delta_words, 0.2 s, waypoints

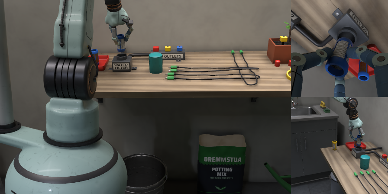R -126 444 1422, 7 96 29, -98 12 -17, 28, tips 0 -21 146, 18 10 146, -20 12 146. Camera 582, -2 45 89, 100 4 0

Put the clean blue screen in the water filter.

R down 4 tipaway 0 close 15t500510496i489493495m512492494
